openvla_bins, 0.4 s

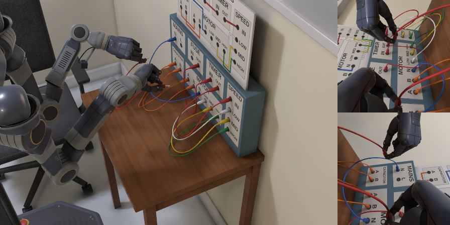R -32 -92 1466, 72 29 63, -9 -86 50, 1, tips 15 36 124, 16 58 126, 6 45 63, -10 43 56, -22 42 51. L -104 -194 1595, 67 22 71, -67 -24 70, 0, tips 15 -38 123, 16 -60 125, 7 -45 63, -10 -43 56, -22 -42 51. Base. Camera 1120, -3 -73 -69

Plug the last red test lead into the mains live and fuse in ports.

148 77 160 143 94 91 0 128 128 128 128 128 128 128 128 128 128 128 128 128 128 128 166 101 125 121 173 152 0 128 129 128 128 127 129 128 128 128 128 128 128 128 128 128 128 128 128
